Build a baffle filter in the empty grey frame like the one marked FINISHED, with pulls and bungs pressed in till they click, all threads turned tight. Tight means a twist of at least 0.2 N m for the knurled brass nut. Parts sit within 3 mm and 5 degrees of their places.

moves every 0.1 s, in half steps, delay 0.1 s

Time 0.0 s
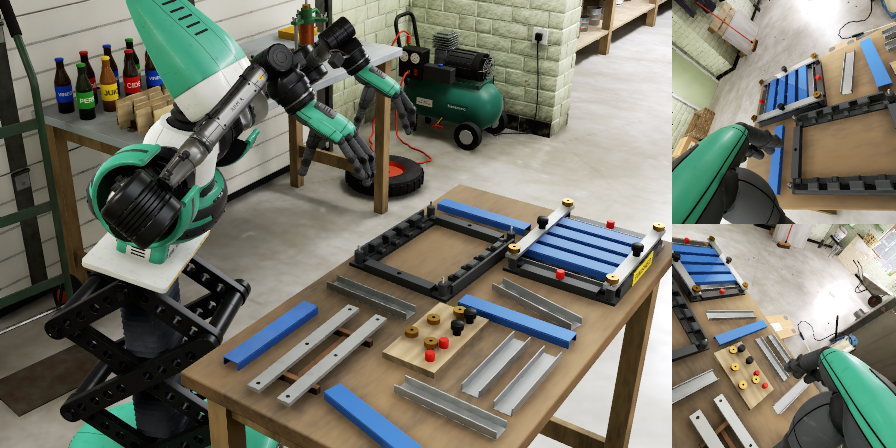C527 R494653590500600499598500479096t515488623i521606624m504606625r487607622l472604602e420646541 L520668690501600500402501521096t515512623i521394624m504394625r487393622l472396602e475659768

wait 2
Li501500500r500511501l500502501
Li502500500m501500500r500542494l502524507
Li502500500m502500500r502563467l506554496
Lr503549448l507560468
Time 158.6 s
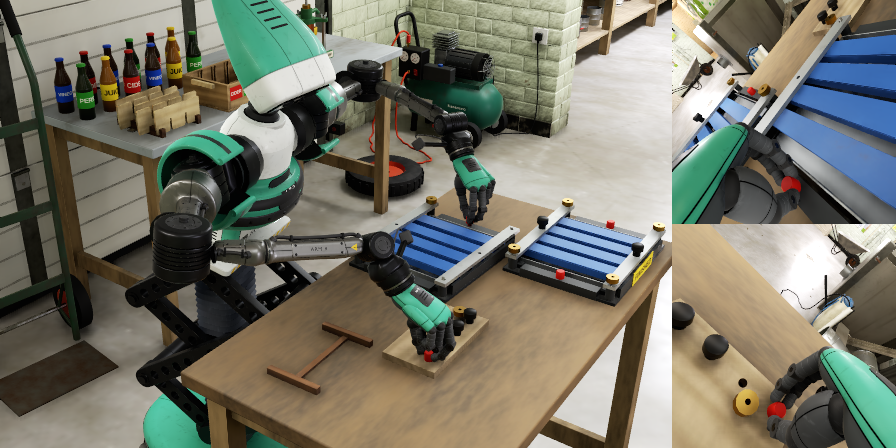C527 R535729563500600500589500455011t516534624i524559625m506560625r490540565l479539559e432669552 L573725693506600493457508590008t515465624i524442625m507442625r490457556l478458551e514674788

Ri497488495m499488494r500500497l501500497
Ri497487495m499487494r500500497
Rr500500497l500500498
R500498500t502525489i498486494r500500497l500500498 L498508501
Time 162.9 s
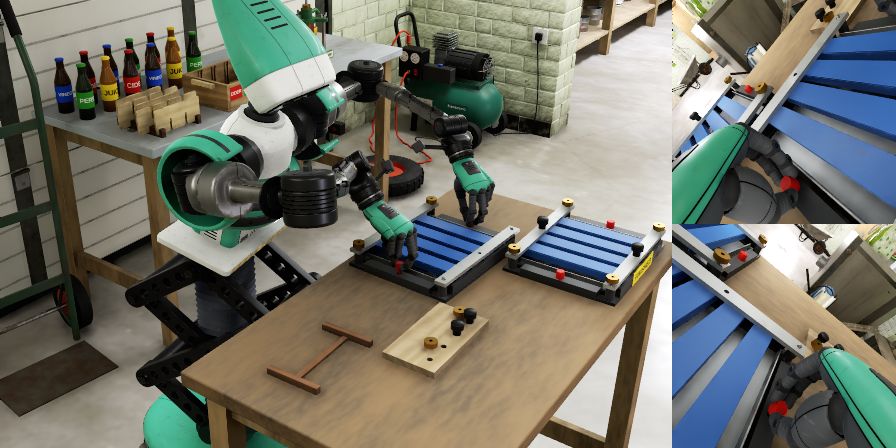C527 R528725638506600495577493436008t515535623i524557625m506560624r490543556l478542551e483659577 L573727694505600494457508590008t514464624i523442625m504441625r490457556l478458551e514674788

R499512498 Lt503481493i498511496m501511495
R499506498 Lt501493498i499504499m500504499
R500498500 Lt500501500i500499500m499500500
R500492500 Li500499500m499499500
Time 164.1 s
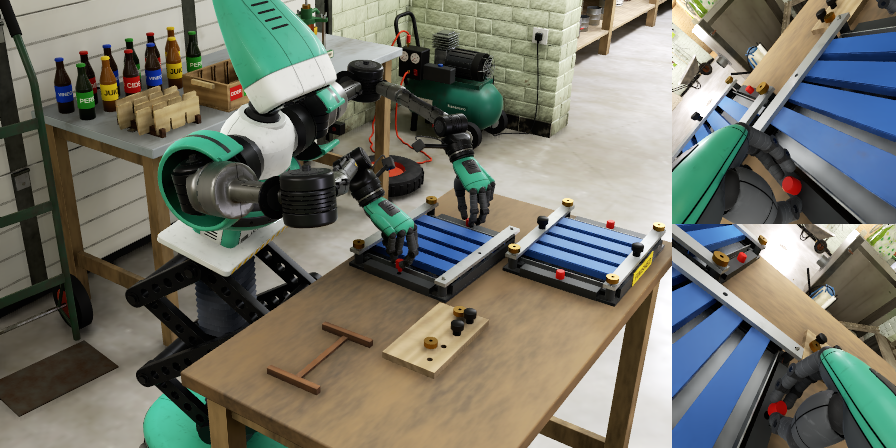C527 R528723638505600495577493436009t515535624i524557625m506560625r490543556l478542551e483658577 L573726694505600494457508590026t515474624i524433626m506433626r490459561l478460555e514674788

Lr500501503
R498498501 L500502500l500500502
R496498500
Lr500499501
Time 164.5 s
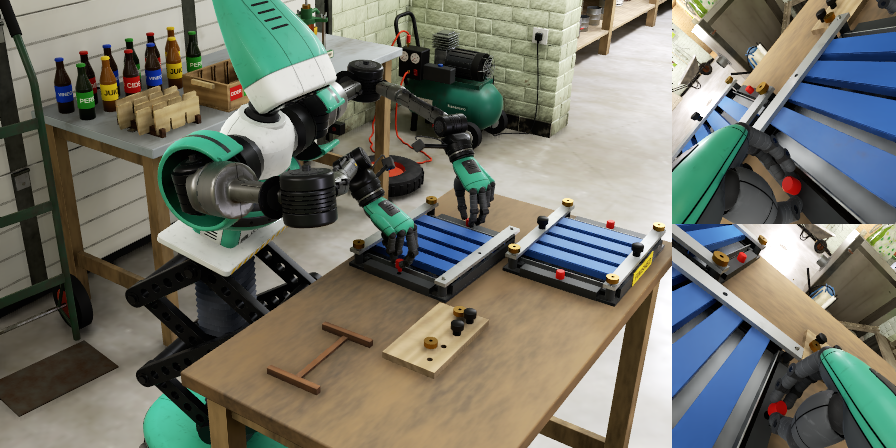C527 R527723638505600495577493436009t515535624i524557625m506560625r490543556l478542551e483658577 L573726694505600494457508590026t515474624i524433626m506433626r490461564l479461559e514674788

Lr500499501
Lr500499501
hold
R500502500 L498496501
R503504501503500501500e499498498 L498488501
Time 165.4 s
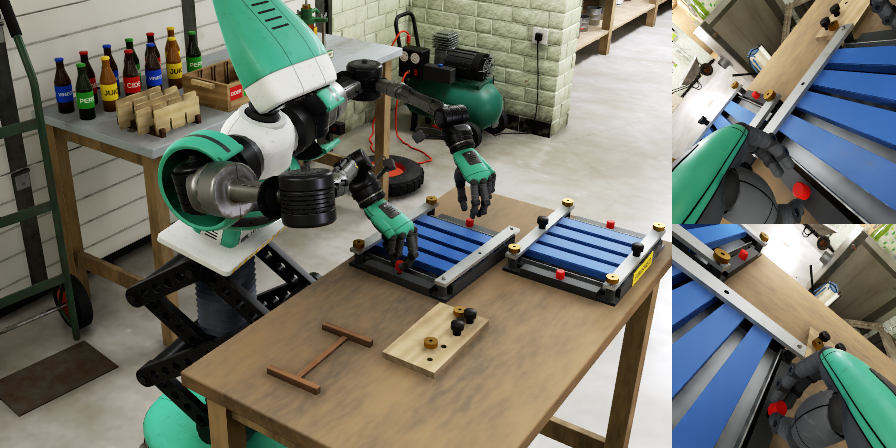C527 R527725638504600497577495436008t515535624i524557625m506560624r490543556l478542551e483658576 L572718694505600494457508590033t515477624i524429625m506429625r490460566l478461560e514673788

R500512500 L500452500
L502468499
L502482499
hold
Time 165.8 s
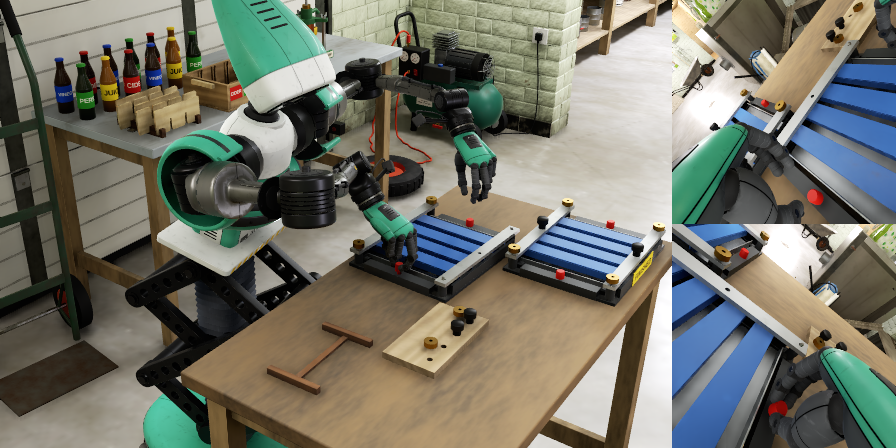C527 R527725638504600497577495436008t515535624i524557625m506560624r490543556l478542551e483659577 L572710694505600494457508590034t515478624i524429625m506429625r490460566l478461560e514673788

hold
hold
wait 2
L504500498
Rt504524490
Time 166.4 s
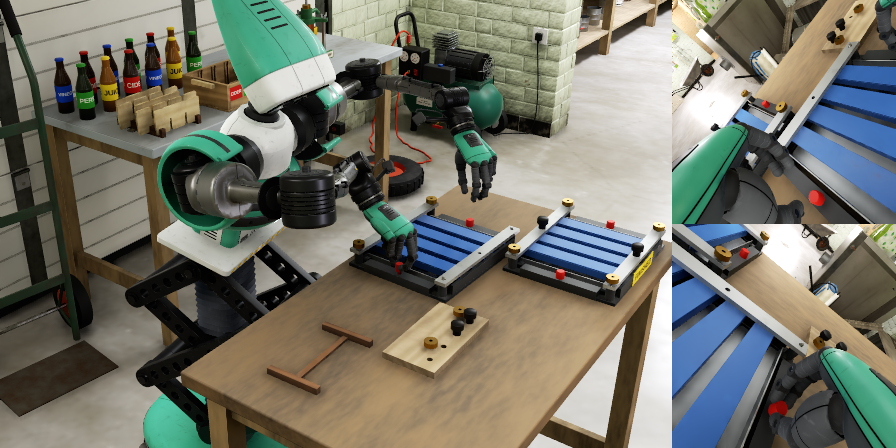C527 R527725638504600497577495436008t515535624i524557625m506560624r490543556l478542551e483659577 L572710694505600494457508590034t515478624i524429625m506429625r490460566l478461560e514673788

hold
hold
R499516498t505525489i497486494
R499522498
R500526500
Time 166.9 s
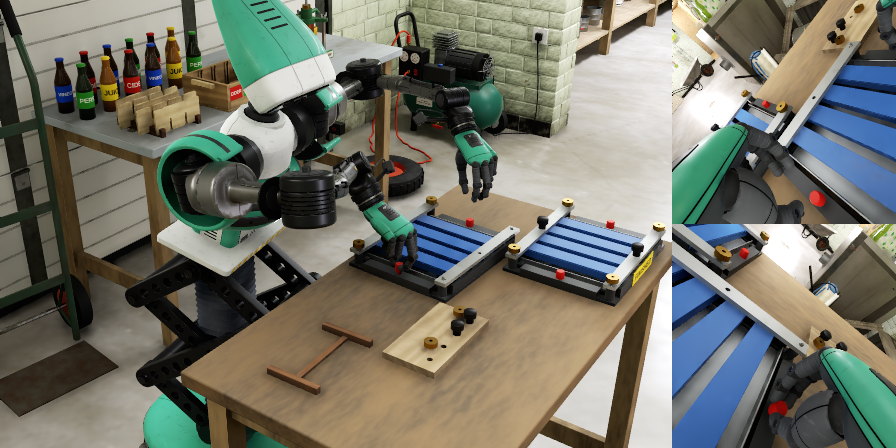C527 R527726638505600497577495436008t515535623i524557625m506559624r490543556l478542551e483659577 L573710693505600494457508590034t515478624i524429625m506429625r490460566l478461560e515673788

R499530498t503527488i497488495
R499534498
R497538499
R499536498
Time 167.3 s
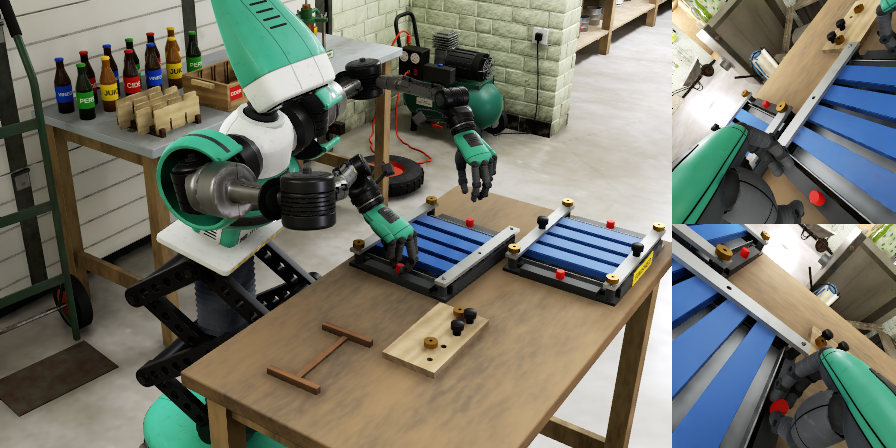C527 R528728638505600497577494436007t515537623i525558625m506560624r490543556l478542551e483660577 L572710694505600494457508590034t515478624i524429625m506429625r490460566l478461560e515673788

R498532496
R498532496
R498530496
R498522496
R498514496
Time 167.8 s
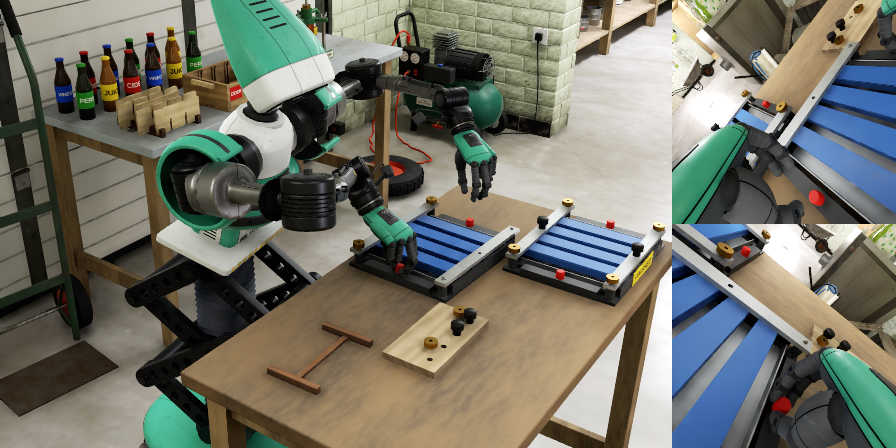C527 R527728638506600497577494436007t515537623i525557625m506560623r490543556l478542551e483661577 L572710694505600494457508590034t515478624i524429625m506429625r490460566l478461560e515673788

R499514498
hold
hold
hold
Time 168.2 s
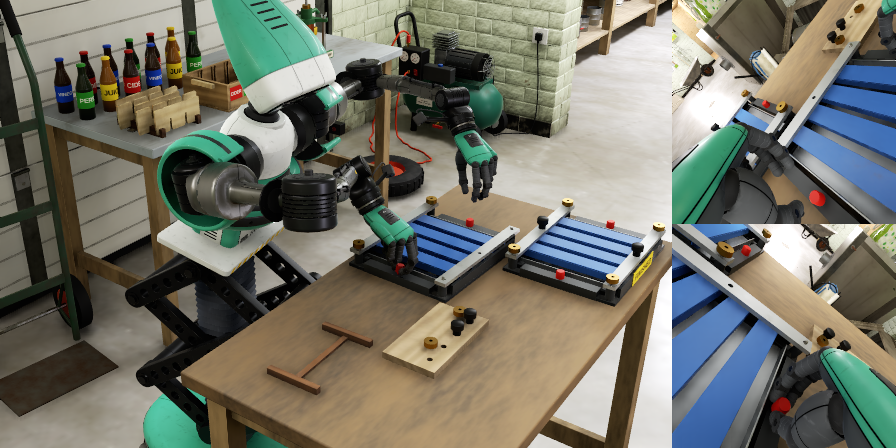C527 R527728638505600497577494436007t515537623i525558625m506560624r490543556l478542551e483661577 L573710694505600494457508590034t515478624i524429625m506429625r490460566l478461560e515673788

R498506496
R498500496
R499498498
R499498498
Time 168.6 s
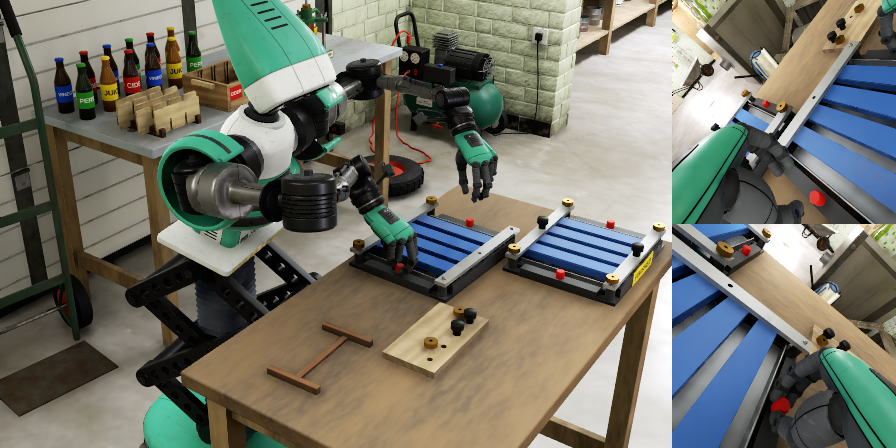C527 R527727638504600497577495436008t516537623i525558625m506560624r490543556l478542551e483660576 L573710693505600494457508590034t515478624i524429625m506429625r490460566l478461560e515673788

R499498498
hold
hold
R500492500t503524490
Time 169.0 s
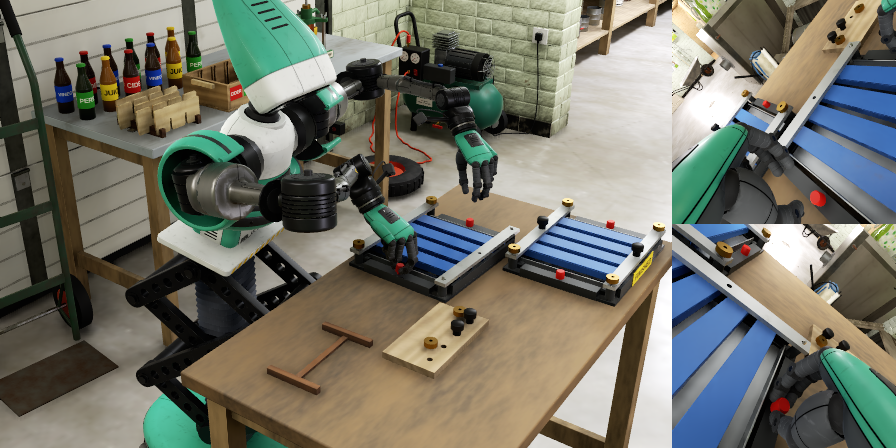C527 R527727638504600497577495436008t516537623i525558625m506560625r490543556l478542551e483660576 L573710693505600494457508590034t515478624i524429625m506429625r490460566l478461560e515673788

R498484501e497488499
R500480500e496482502
R500482500e496486502
R500488500e497496499
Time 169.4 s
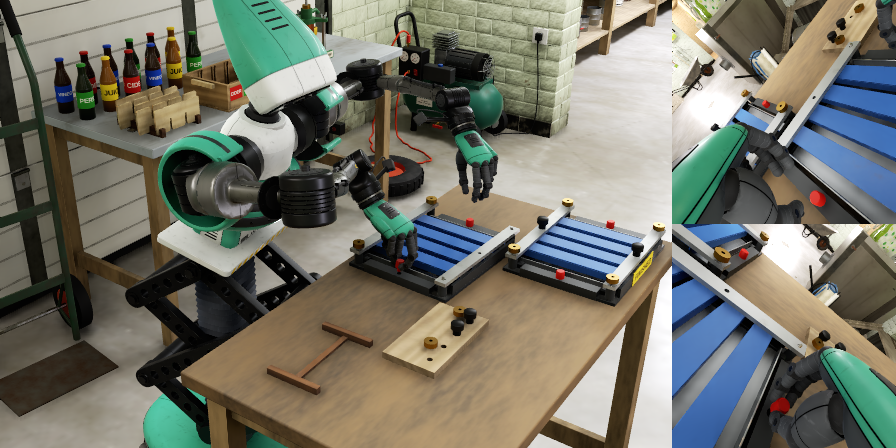C527 R527724638504600497577495436008t516537623i525558625m506560625r490543556l478542551e483658576 L573710693505600494457508590034t515478624i524429625m506429625r490460566l478461560e515673788

hold
hold
R500500500
hold
R498502501499500494500
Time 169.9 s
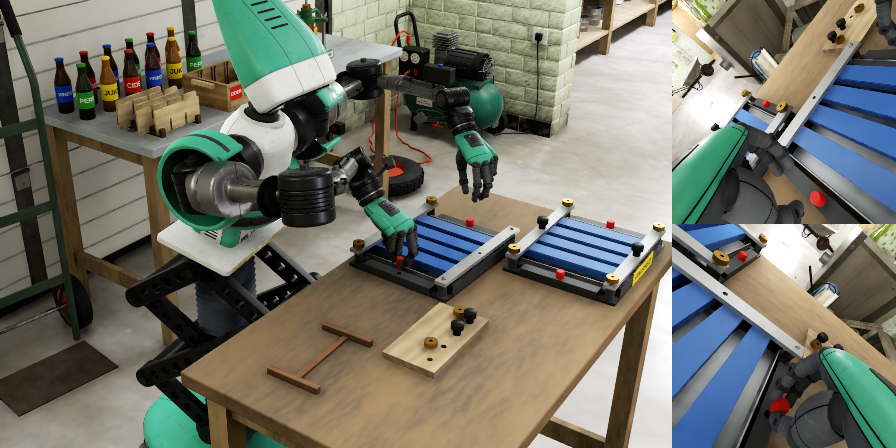C527 R527723638504600497577495436008t516537623i525558625m506560625r490543556l478542551e482658576 L573710693505600494457508590034t515478624i524429625m506429625r490460566l478461560e515673788

R496506500499500485500
R494508501500500482500
R494508501499500485500
R496508502500500491500
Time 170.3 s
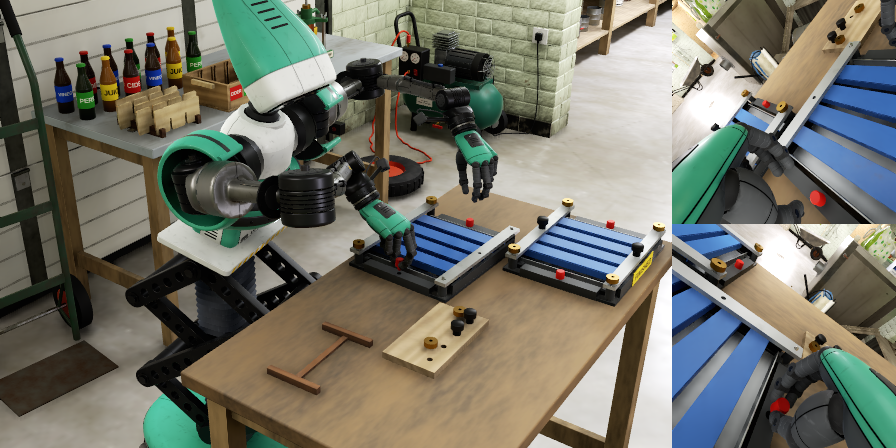C527 R527724638513599497576488436008t516537623i525558625m506560625r490543556l478542551e482658576 L573710693505600494457508590034t515478624i524429625m506429625r490460566l478461560e515673788

R500508500
R500510500
R500508500
R500508500
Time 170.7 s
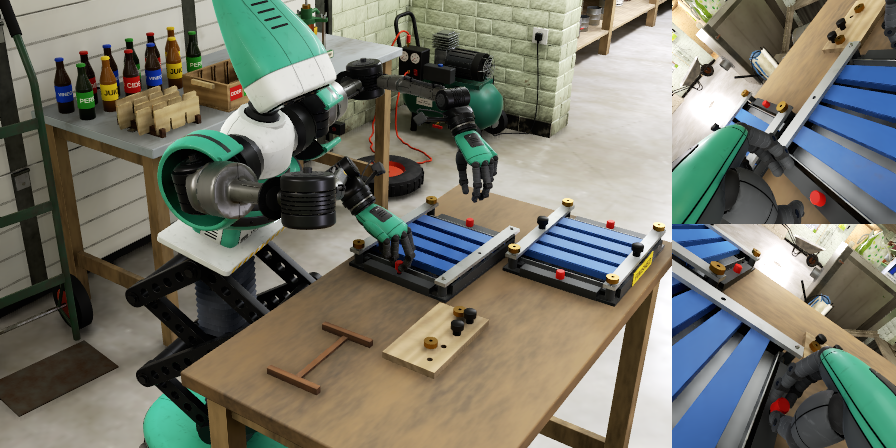C527 R527726638516599497576485436008t516537623i525558625m506560625r490543556l478542551e483659576 L573710693505600494457508590034t515478624i524429625m506429625r490460566l478461560e515673788

R500510500
hold
hold
R500502500
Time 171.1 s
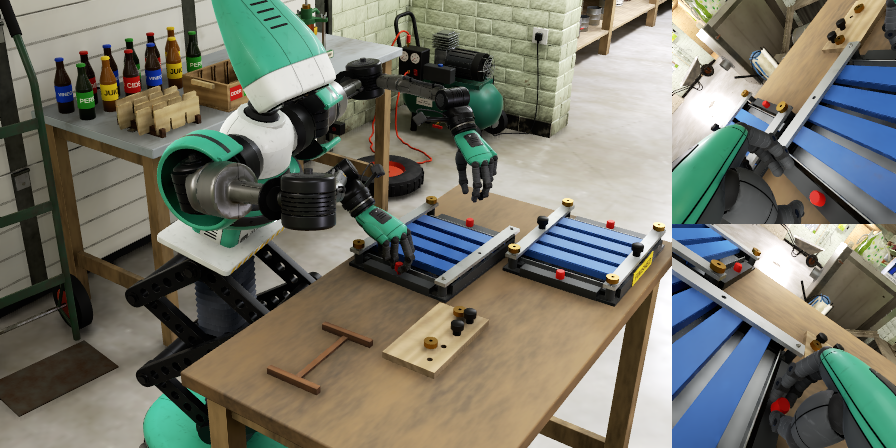C527 R527726638517599497576485436008t516537623i525558625m506560625r490543556l478542551e483660576 L573710693505600494457508590034t515478624i524429625m506429625r490460566l478461560e515672788

R500498500
R501498497
hold
R501502497t502524490i497488495
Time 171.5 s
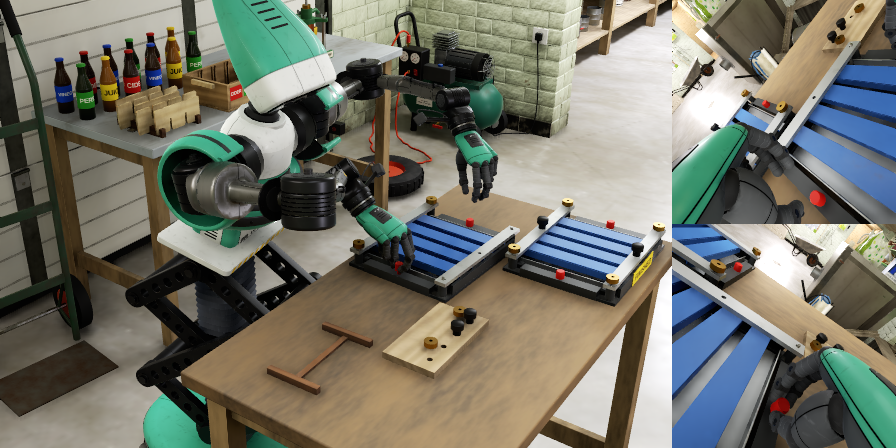C527 R527726638516599497576485436008t516537623i525558625m506560625r490543556l478542551e483660576 L573710693505600494457508590034t515478624i524429625m506429625r490460566l478461560e515673788

R502506499
R502508499
R501510497
hold
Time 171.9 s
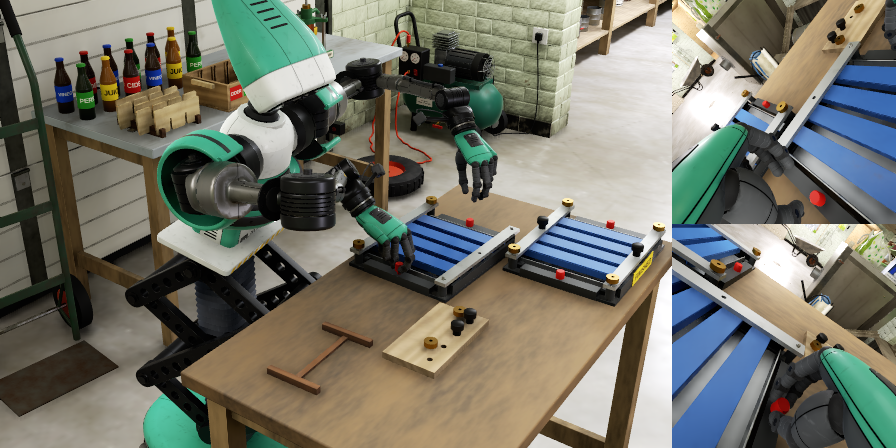C527 R527726638517599497576485436008t516536623i525558625m506560624r490543556l478542551e483660576 L573710693505600494457508590034t515478624i524429625m506429625r490460566l478461560e515673788

hold
R500504500
R500500500t501518493i497492497m500490495
Rt500506498i499497499m500496498e501494502
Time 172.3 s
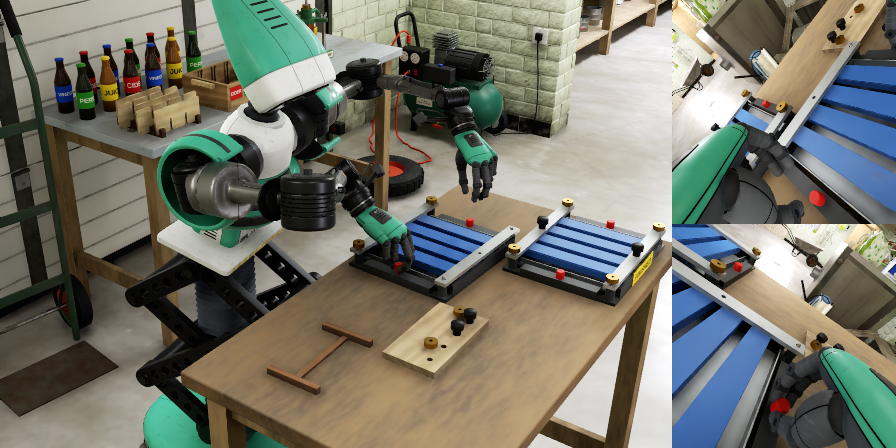C527 R527726638517599497576485436008t516536623i525558625m506560625r490543556l478542551e483660576 L573710693505600494457508590034t515478624i524429625m506429625r490460566l478461560e515673788

Rt500499500i500501500m500501500
Rt500499500m500501500
Rt500499500i500502500m500502500
Rt500498500i500502500m500502500 L500500500
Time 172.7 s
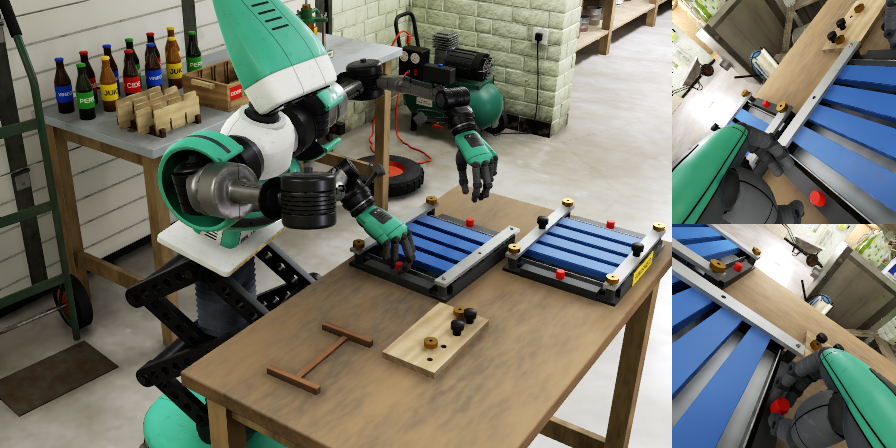C527 R527726638516599497576485436012t516534623i525560625m506562624r490543556l478542551e483659576 L573710693505600494457508590034t515478624i524429625m506429625r490460566l478461560e515673788

Ri500502500m500502500
Rt500498500
Ri500502500r500499502l500499501
Rt500498500i499502500r500498506l501498505
Rt500498501m500500501r500499505l500499503
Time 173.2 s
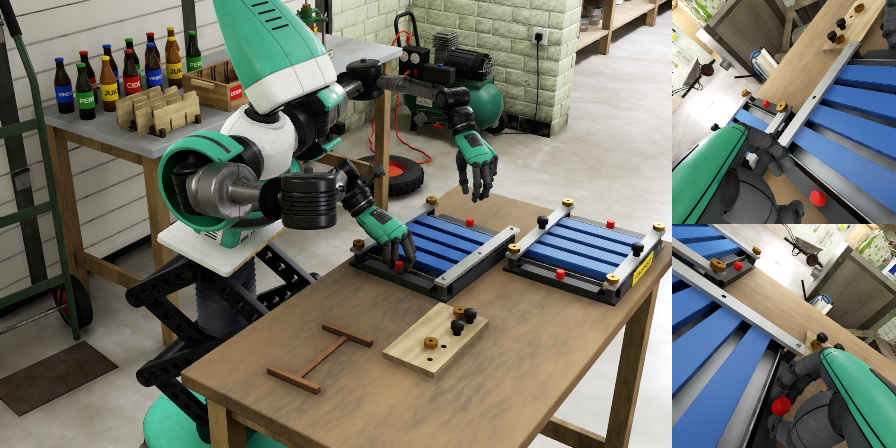C527 R527727638516599497576485436016t515532623i525562625m506564624r490542556l478542551e483659576 L573710693505600494457508590034t515478624i524429625m506429625r490460566l478461560e515673788

Ri499501500r500499503l501498503
Rr500500502l501498503
Rr500500502
Rr500500502
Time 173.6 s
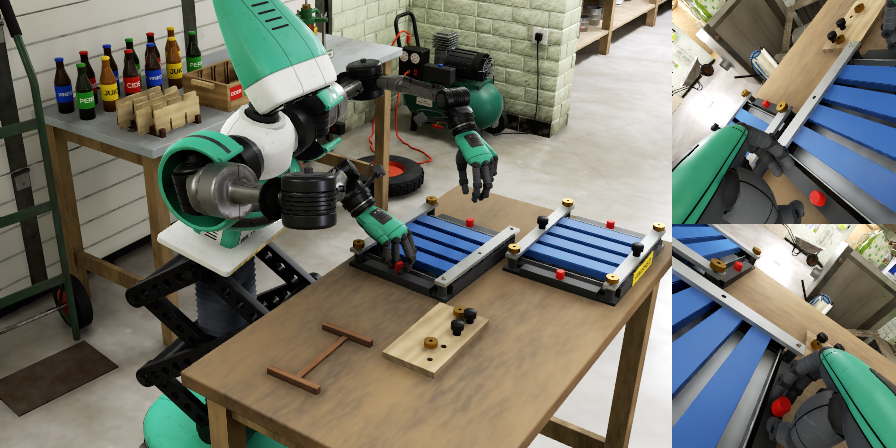C527 R527727638516599497576485436019t515530624i524564625m506564625r490541562l479539556e483659576 L573710693505600494457508590034t515478624i524429625m506429625r490460566l478461560e515673788

Rr500500502l500500502
Rr500500502
Rt500498500i500502500m501502500r500500502
R500496500498500505500l500501501
R503492501497500511500
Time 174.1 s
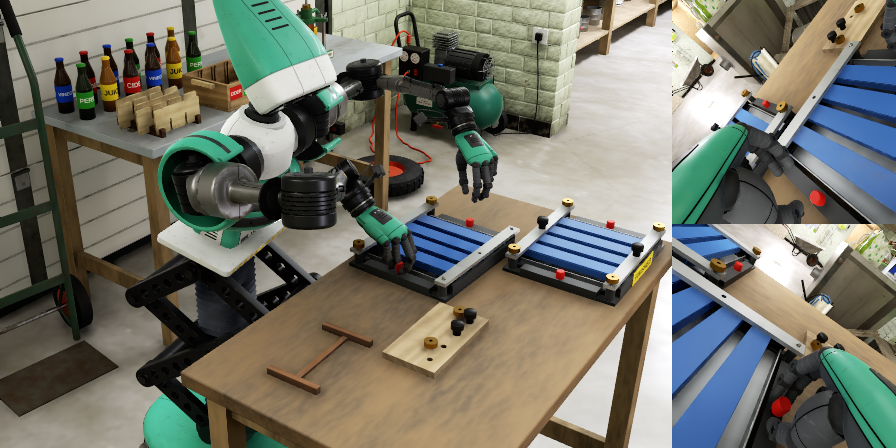C527 R527727638516599497576486436021t515529624i524565625m506565625r490541565l479538559e483659576 L573710693505600494457508590034t515478624i524429625m506429625r490460566l478461560e515673788

R503490501498500513500
R503492501498500514500
hold
R500498500
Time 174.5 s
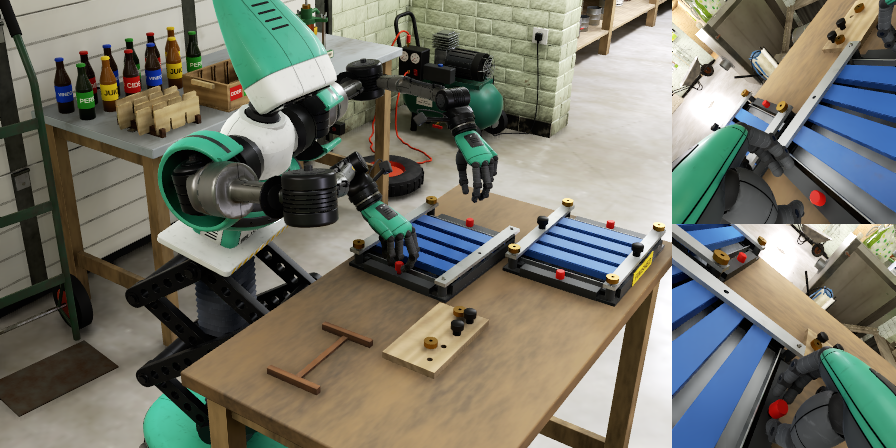C527 R527725638506600495577492436023t515528624i524566625m507566625r490541566l479539560e483658577 L573710693505600494457508590034t515478624i524429625m506429625r490460566l478461560e515673788

hold
Rt500506500i500496500m500494500
hold
Rt500505500i500496500m500494500
Rt500504500i500496500m500498500
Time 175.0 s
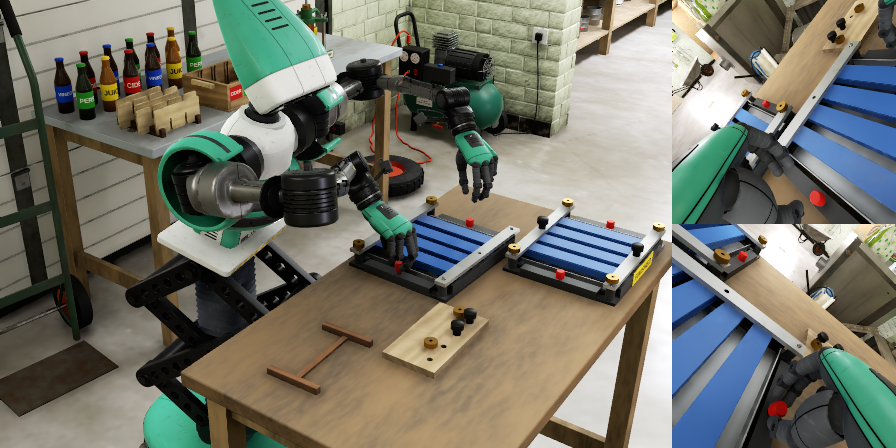C527 R527725638506600495577492437015t515532625i524562625m507561626r490541566l479539560e483658577 L573710693505600494457508590034t515478624i524429625m506429625r490460566l478461560e515673788

Rt500500499i500496500m499499499
Rt500505498i499499499m499496498
Rt501516495i498495498m499491496r500500498l500500498
Rt502521493i498493497m500489496r500500497l501500497
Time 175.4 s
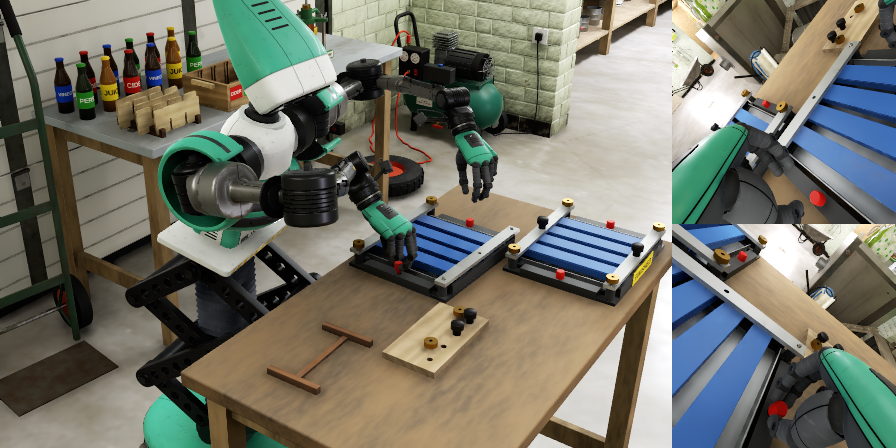C527 R527725638506600495577492437012t515533624i524560625m506560625r490541565l479539560e483658577 L573710693505600494457508590034t515478624i524429625m506429625r490460566l478461560e515673788

Rt501519494
Ri499492497m500489495r500500497l501501497
Rt500517494m499489495r500500497
Rl500500498
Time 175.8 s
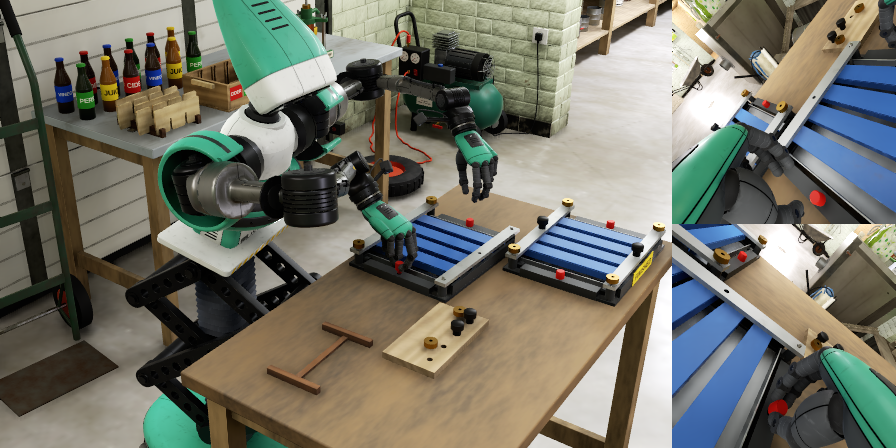C527 R527725638506600495577492437010t516535624i524559624m507560626r490541562l479540556e483658577 L573710693505600494457508590034t515478624i524429625m506429625r490460566l478461560e515673788

Rr500500497l500500498
hold
Rr499501497l500501498
hold
hold
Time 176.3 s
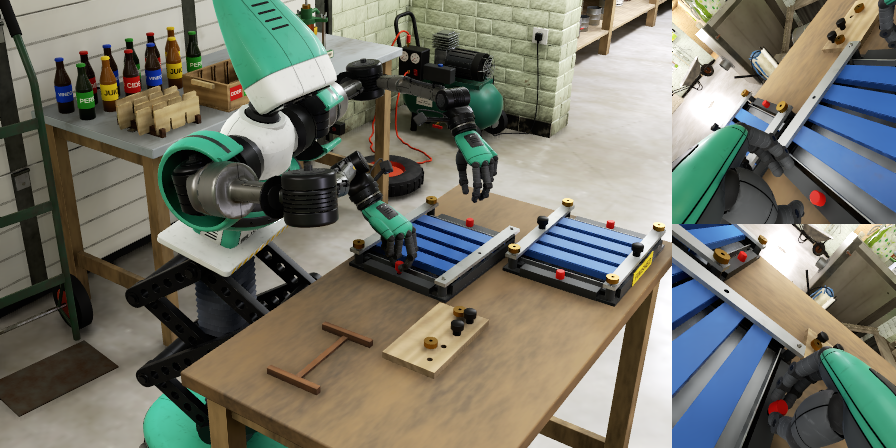C527 R527725638506600495577492437009t516535624i524559624m506560626r490541558l479541553e483658577 L573710693505600494457508590034t515478624i524429625m506429625r490460566l478461560e515673788

Ri499493498r500501499l500501499
hold
hold
R500502500501500502500t500518493r500501499l500500499
R499506498502500504500
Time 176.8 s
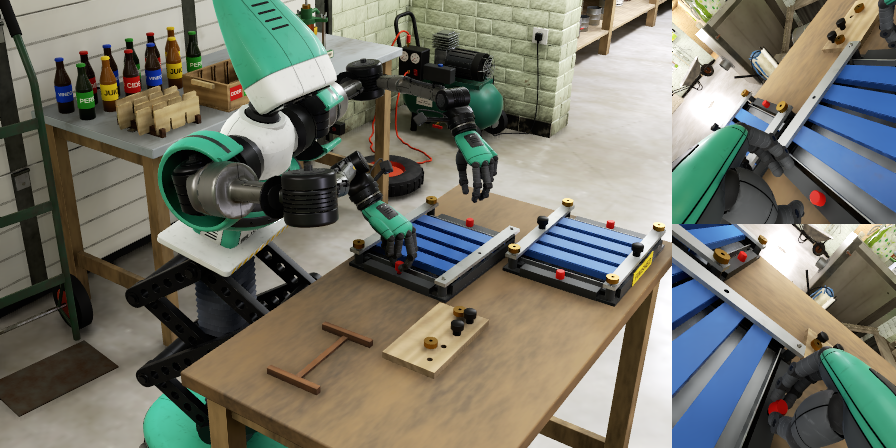C527 R527725638506600495577492437009t516535624i524559625m506560626r490542556l478542551e483658577 L573710693505600494457508590034t515478624i524429625m506429625r490460566l478461560e515673788

R499510498
R500512500t499518493m500486494
R500516500t500521491i498493497m500485492
R500520500t500524490i498492497m499483492
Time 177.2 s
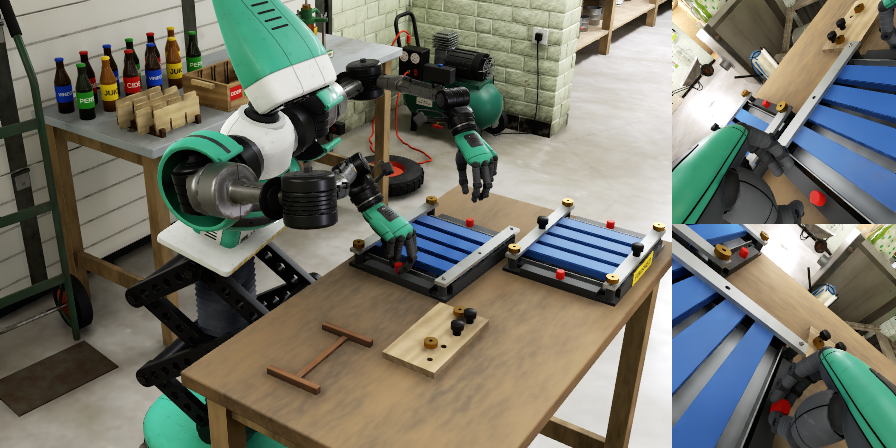C527 R527727638505600496577493436008t516536624i524557624m506561626r490543556l478542551e483660577 L573710693505600494457508590034t515478624i524429625m506429625r490460566l478461560e515673788

R498520501t500525489i498492497
R497520499m499483492
R499526498m500482491
R499532498t502524489i498491496m500484492e505508502
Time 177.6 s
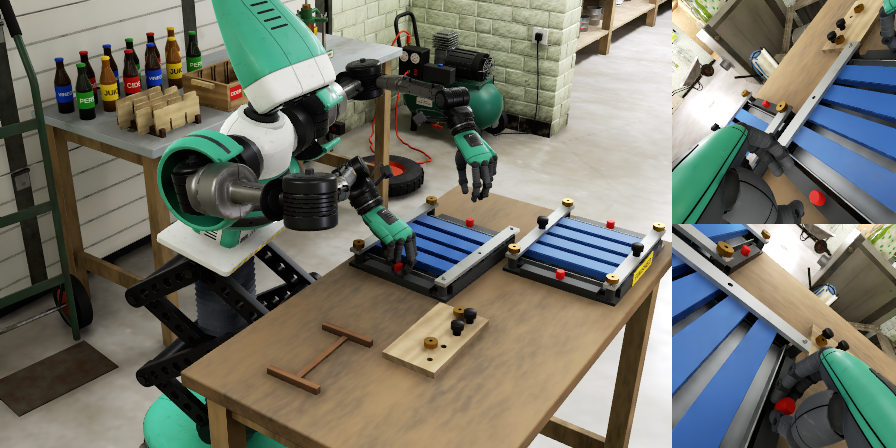C527 R527728638506600496577493436006t516538623i524557624m505561626r490543556l478542551e484660577 L573710694505600494457508590034t515478624i524429625m506429625r490460566l478461560e515673788

R499534498
R500534496
hold
Rt500516493m501488496
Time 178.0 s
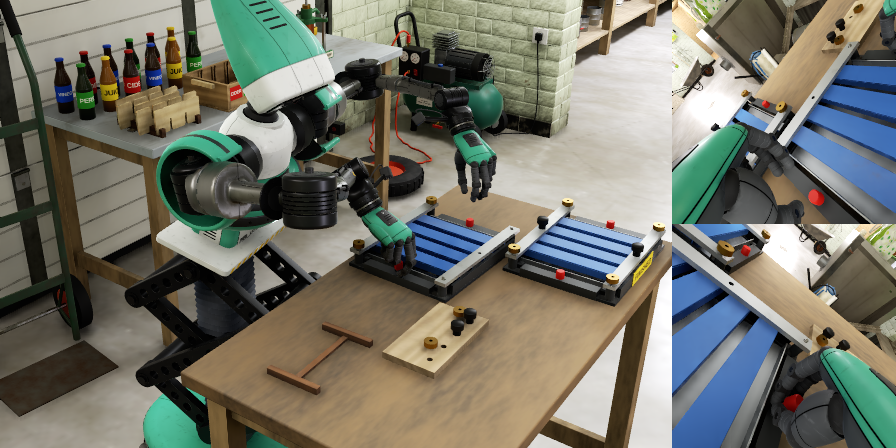C527 R527729638506600496577492437000t518545620i523553622m505557623r490543556l478542551e484660577 L572710694505600494457508590034t515478624i524429625m506429625r490460566l478461560e515673788

R498520496
R499512498
hold
R500512500
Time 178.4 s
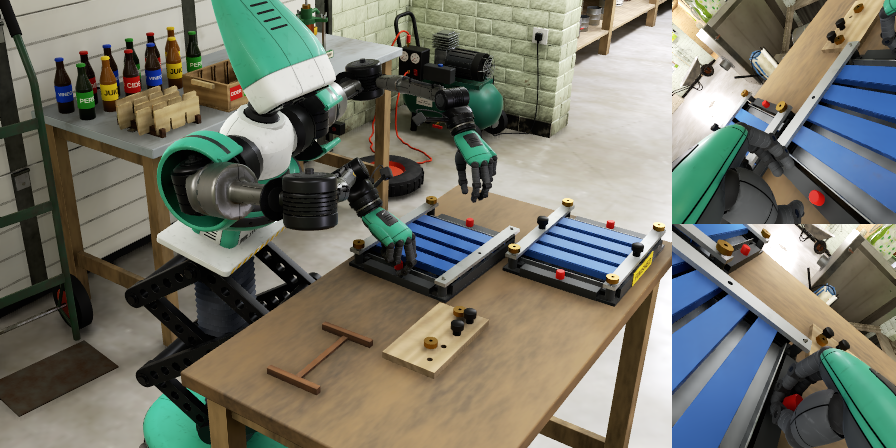C527 R527729638505600496577493436000t519545620i523554622m506556623r490543556l478542551e484660577 L573710693505600494457508590034t515478624i524429625m506429625r490460566l478461560e515673788

hold
hold
R500506500
R500500500
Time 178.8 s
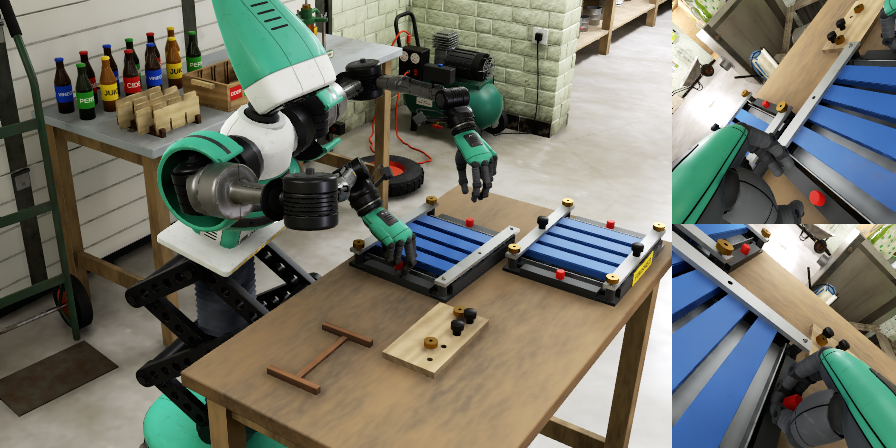C527 R527729638505600495577493436000t520545621i523554623m506556623r490543556l478542551e484660577 L573710694505600494457508590034t515478624i524429625m506429625r490460566l478461560e515673788

R500498500
R500496500t499518492i498493498m499488495
Rt498515493i499494498m499489495
Rt497507498i500497500m499492497r500501500
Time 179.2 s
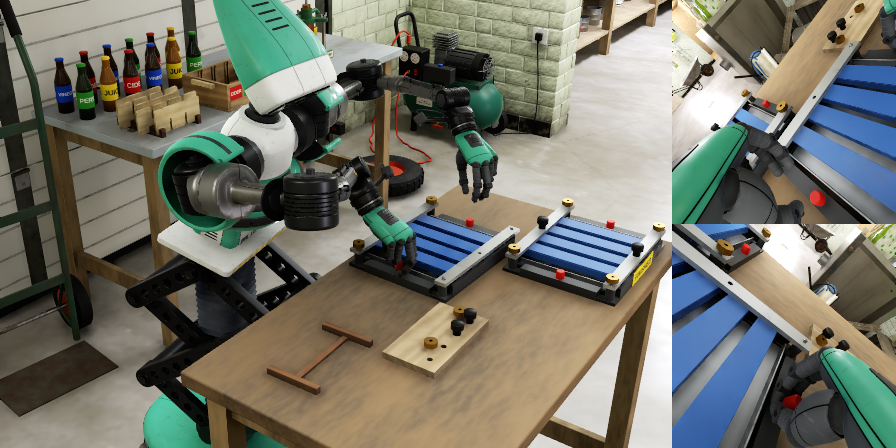C527 R527728638505600496577494436000t520545621i523555623m506557624r490543556l478542551e484660577 L573710693505600494457508590034t515478624i524429625m506429625r490460566l478461560e515673788

Rt496502500i500499500m500494498
hold
Rt497502499i500501500m500495498
R500500500496500505500t497501499i500502500m499496498
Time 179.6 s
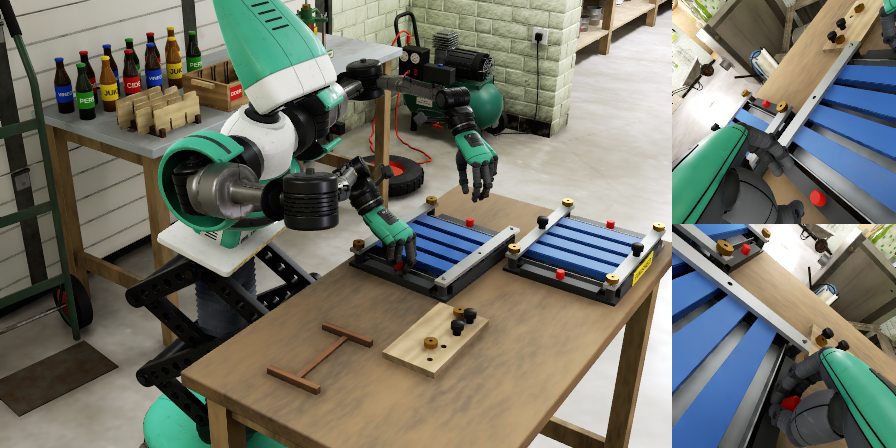C527 R527728638505600496577494436000t519542622i523555624m507557625r490543556l478542551e484660577 L573710693505600494457508590034t515478624i524429625m506429625r490460566l478461560e515673788

R499498503490500507500
R502498504487500509500t497503499m500496498
R502498504486500512500t498506498i500498500m500495498
R502498504486500512500t499507498
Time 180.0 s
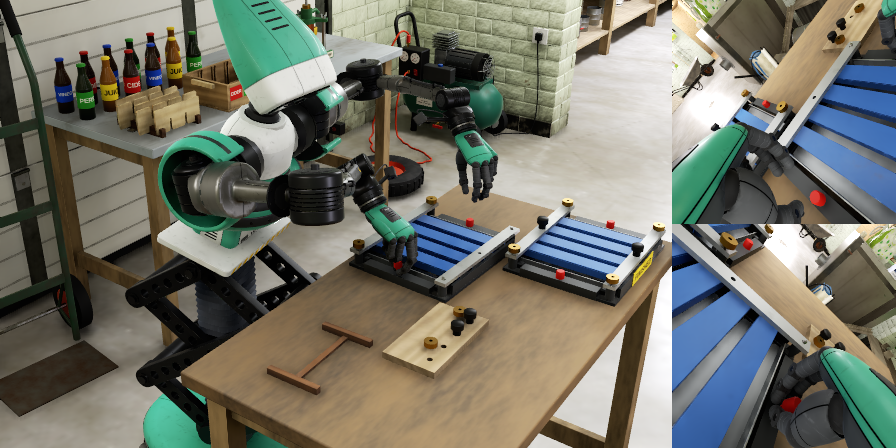C527 R527728638498599487577494437000t519542622i523556624m506557625r490543556l478542551e487659582 L573710693505600494457508590034t515478624i524429625m506429625r490460566l478461560e515673788

R502498504488500511500m500494497e516490526
Ri500498499m500493497
R500500500498500501500t498504499m500495498
Rt499501499i500499500m500498499
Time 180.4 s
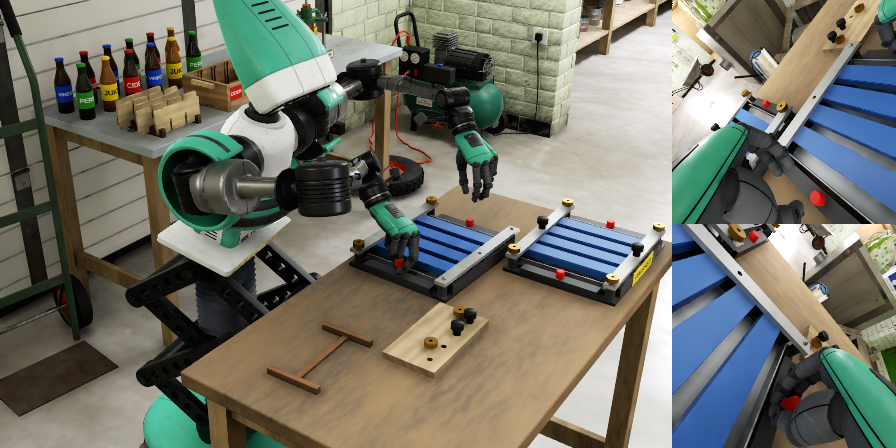C527 R527727638493598481578494437000t519542622i523555624m506557625r490543556l478542551e489658585 L573710694505600494457508590034t515478624i524429625m506429625r490460566l478461560e515673788

Rt500500499i500501501m500501500
Rt500500499
hold
hold
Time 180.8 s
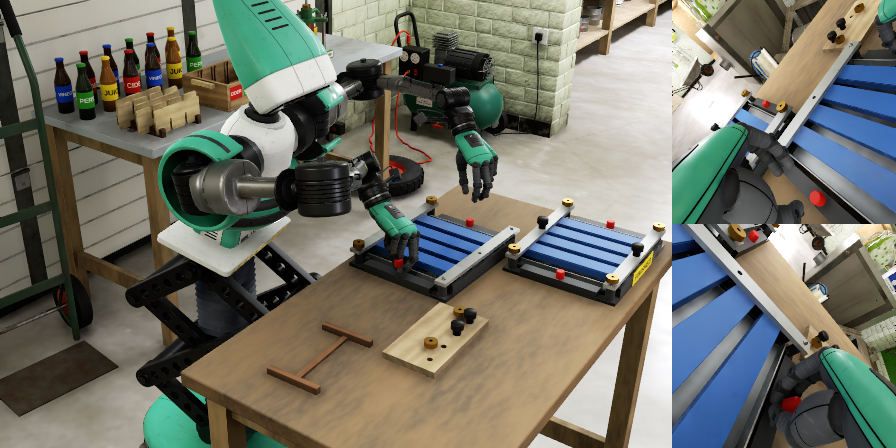C527 R527728638493598481578494437001t520541622i523556625m506558625r490543556l478542551e489658585 L573710693505600494457508590034t515478624i524429625m506429625r490460566l478461560e515673788

Rt499500501
hold
hold
Rt499501500
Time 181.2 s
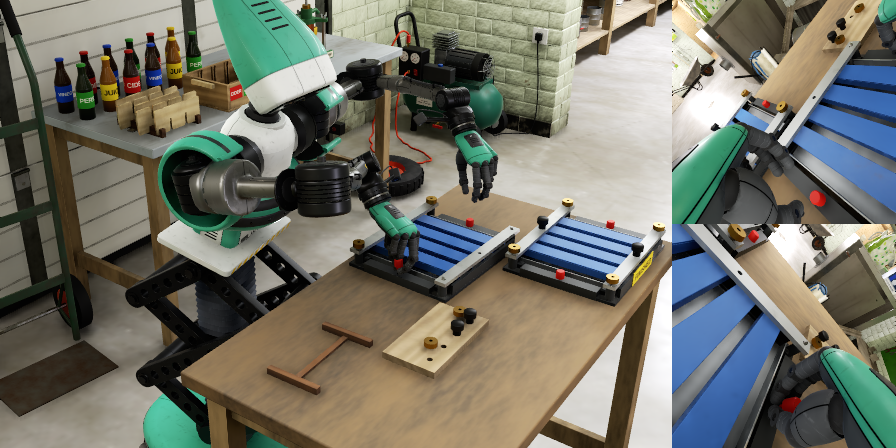C527 R527728638493598481578494437002t519541623i523556625m506559625r490543556l478542551e489658585 L573710693505600494457508590034t515478624i524429625m506429625r490460566l478461560e515673788

Rm499499499
Rt499500499i500501499m499500499
hold
Ri500501500
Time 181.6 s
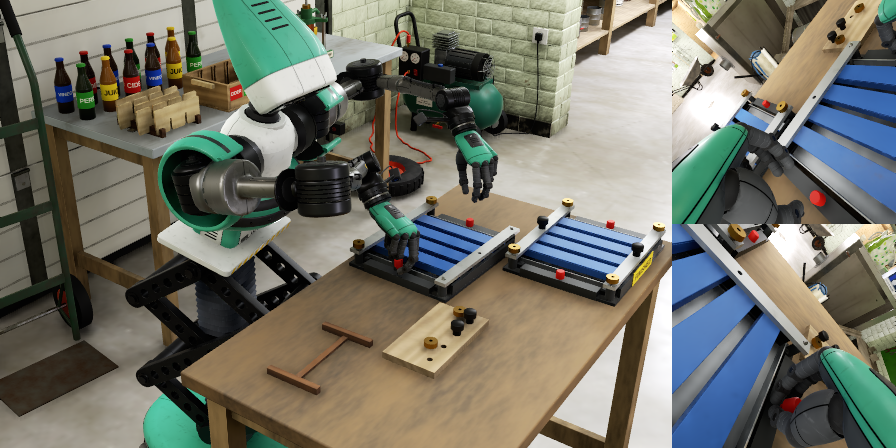C527 R527728638493598481578494437002t519541622i523556624m505559625r490543556l478542551e489658585 L573710693505600494457508590034t515478624i524429625m506429625r490460566l478461560e515673788

hold
Rm500501500
Rm501501500
Rt501500500
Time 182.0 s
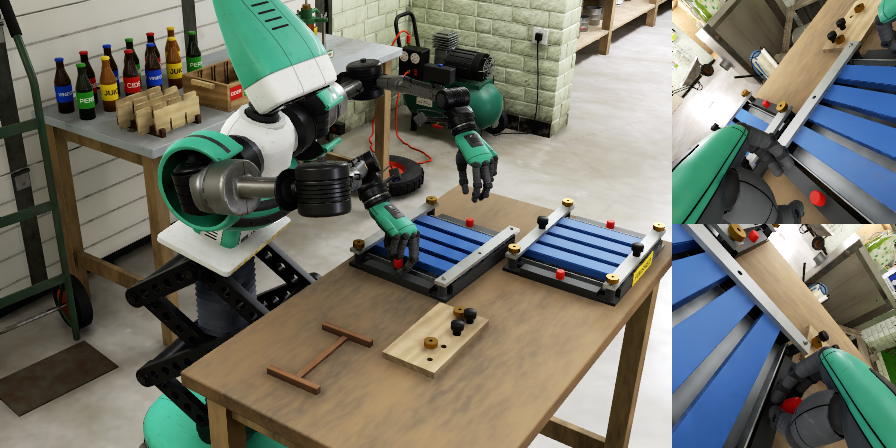C527 R527728638493598481578494437003t518540622i523557624m505559625r490543556l478542551e489658585 L573710693505600494457508590034t515478624i524429625m506429625r490460566l478461560e515673788

hold
hold
hold
hold
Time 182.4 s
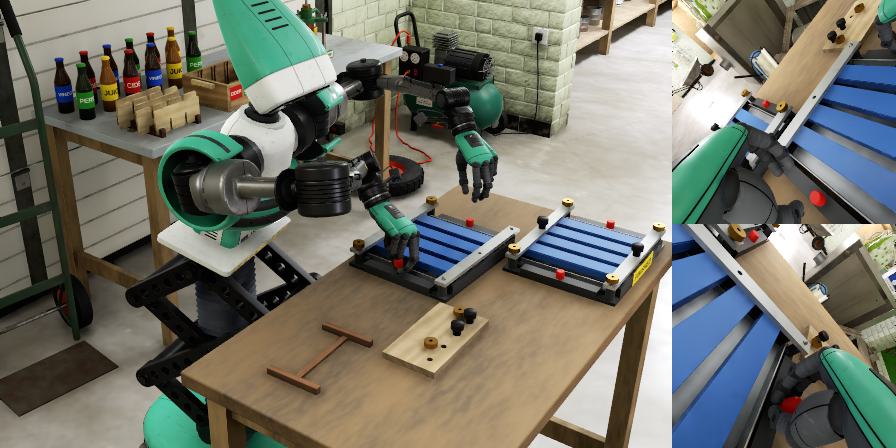C527 R527728638493598481578494437003t519540622i523557624m506560625r490543556l478542551e489658585 L573710693505600494457508590034t515478624i524429625m506429625r490460566l478461560e515673788

hold
hold
hold
Rt499498501i500501500r500499502l500499501
